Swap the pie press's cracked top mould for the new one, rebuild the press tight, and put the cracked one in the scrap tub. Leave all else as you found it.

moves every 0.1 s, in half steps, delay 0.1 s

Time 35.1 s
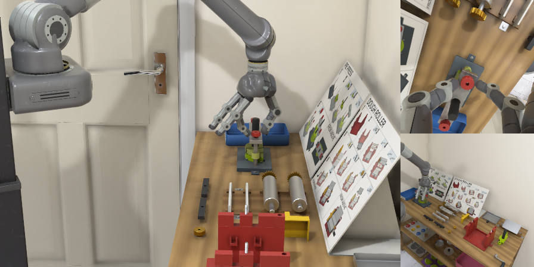C519 R542654721500600500402500480032t500471676i530625657m500527678r470624657e463526724

hold
hold
hold
hold
hold
hold
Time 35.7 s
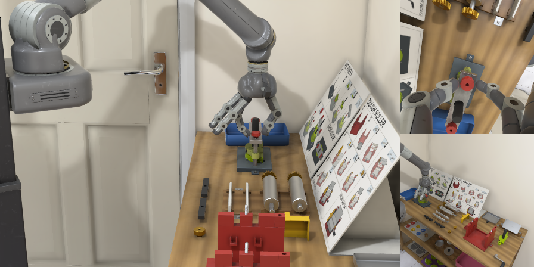C519 R542654721500600500402500482032t500471676i530625657m500527678r470624657e463526724

Rt500505500m500495500
R501500498500496500500
Rt500505500m500494500
R500500500500496500500t500501500m500498500
R500500500500494500500t500505498i500498502m500490496r500497503
R500500500500484500500t500511496i500494505m500482493r500494505
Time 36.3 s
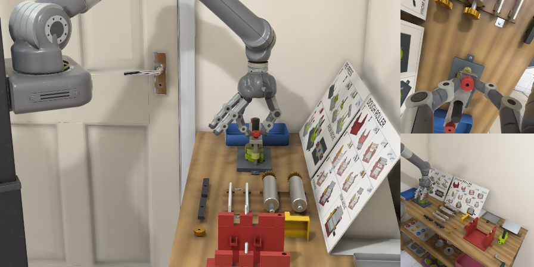C519 R542654721500600500403500478024t500475676i530625657m500522678r470624657e464525724

R500500500500448500500t500515494i500490508m500477490r500493506
R501498498500410500500r500492506
R501498498500392500500t500515495i500492506m500477491r500492506
R500498500501390498500i500492505r500492506
R500498500500390500500i500492505r500492505
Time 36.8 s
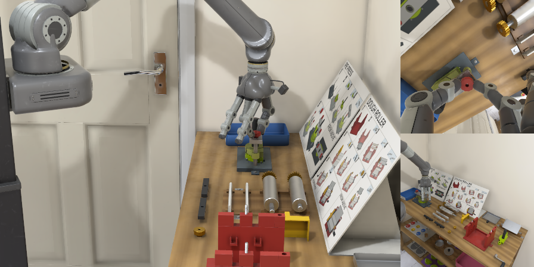C519 R542654721500600500449500414021t500477675i530612667m500521677r470613666e468520716

R500496500500390500500i500492505r500492505
R500498500502390501500i500492505r500492505e524480449
R500498500502390501500i500492505r500492505
R500498500500390500500i500493504r500492504
R500498500500392500500
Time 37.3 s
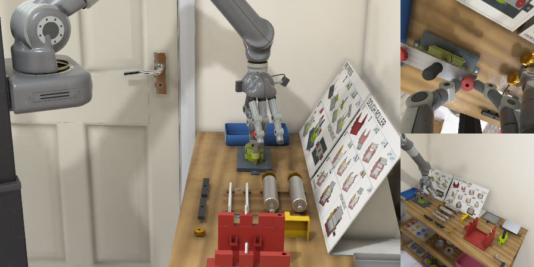C519 R542654721500600500551500414021t500477675i530600674m500521678r470601674e473516704

R500496500500392500500r500495502
R500496500500392500500
R500498500500390500500
R500498500499390502500
R500496500499390502500
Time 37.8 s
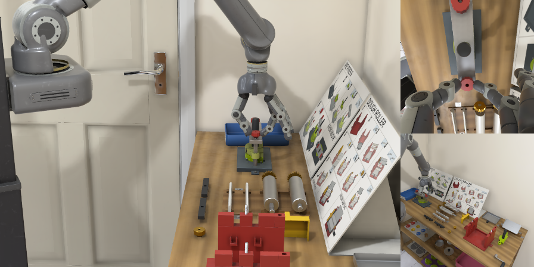C519 R542654721501600500600499503021t500477675i530598675m500521678r470596676e478515693

R498496499502390501500
R498496499502390501500
R498496499500390500500
R500496500500392500500
R500496500500392500500
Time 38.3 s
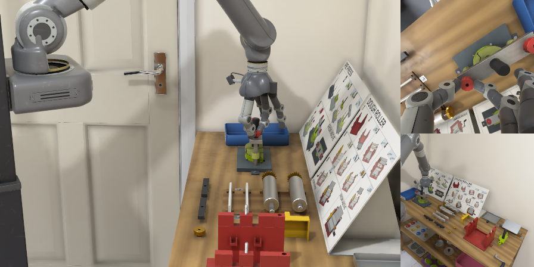C519 R542654721500600500546499589021t500477676i530598675m500521678r470596676e482515682

R498496499500390500500
R498496499498390499500
R500496500498394499500
R498496499499396502500
R498496499499396502500
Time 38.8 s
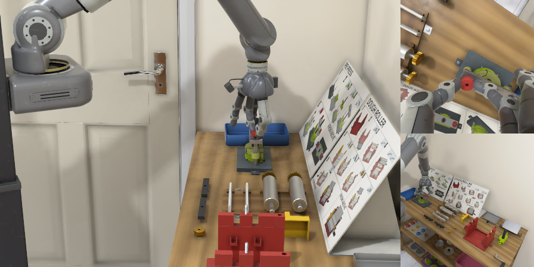C519 R542654721500600500446500584021t500477676i530598675m500521678r470596676e486518673

R500496500500396500500
R500496500500396500500
R498500499500398500500e515522456
R500502500500428500500e514524458
R501500498500470500500
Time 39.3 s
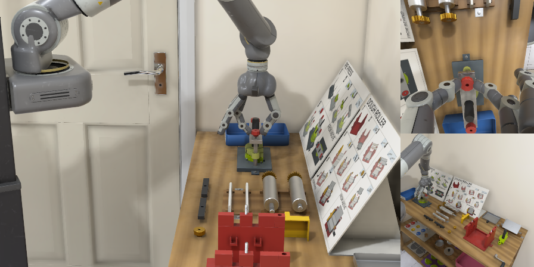C519 R542653721500600500400500508021t500477676i530598675m500521678r470596676e489523664

hold
hold
R501484498
R496466499
R478452501500498500500
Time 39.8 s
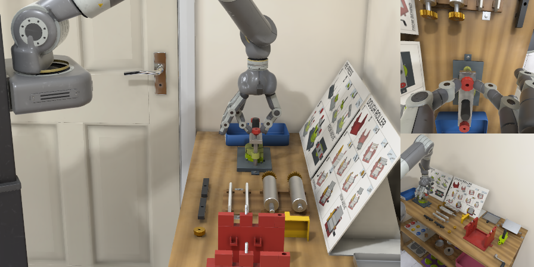C519 R542649720500600500400500506021t500477676i530598675m500521678r470596676e488521663

R456450504500494500500
R429468506500488500500
R405494506499484502500
R396516509499484502500
R404534510500486500500
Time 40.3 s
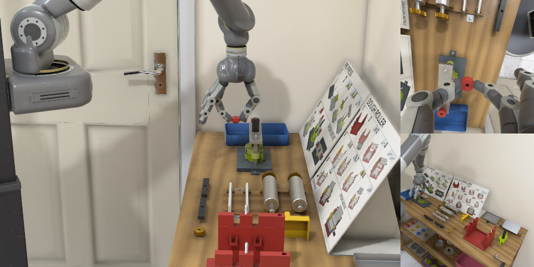C519 R521644722501600500400501494021t500477676i530598675m500521678r470596676e480508662

R435564506500490500500
R466590501501494503500
R487604500e543564523
R498604499e542568527
R500586500e532558525
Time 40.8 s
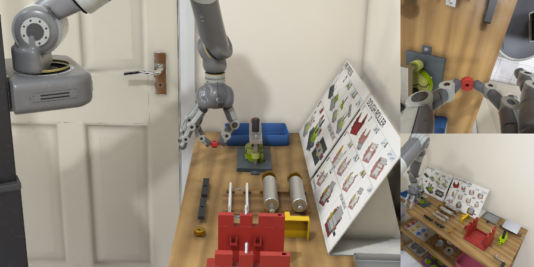C519 R512668723500600500401500489021t500477676i530598675m500521678r470596676e487520669

R497566501e522546522
R500546500e513532517
R500530500e508520513
R500512500e502506507
Re501504503
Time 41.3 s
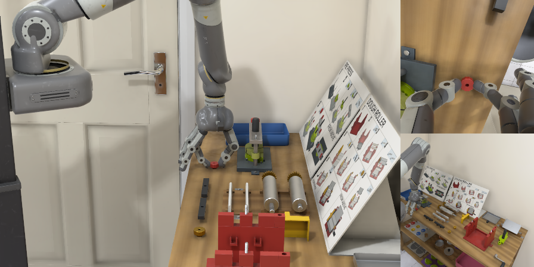C519 R511680723500600500401500489021t500477676i530598675m500521678r470596676e491528673

R500500500
hold
hold
hold
R501500498t500507497m500488496
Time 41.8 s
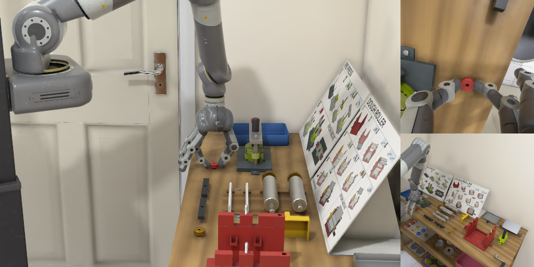C519 R511680723500600500401500489021t500477676i530598675m500521678r470596676e491528673

Rt500501500m500499500
Rt500498500m500501500
Rt500497500m500503500
Rt500496500m500503500
Rt500492500i500508496m500508500r500508496
Rt500492500i500516491m500508500r500518490
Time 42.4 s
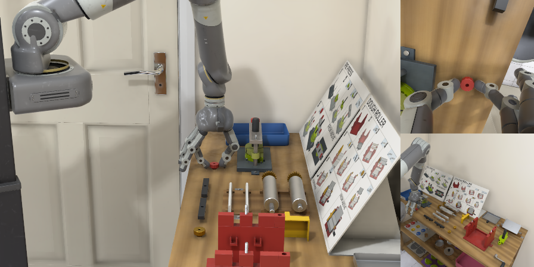C519 R511680723500600500401500489029t500473676i530598675m500525678r470596676e491528672

Rt500494500i500516490r500520488
Ri500512492r500518488
Ri500509493r500512491
Ri500509493r500508493
Ri500508493
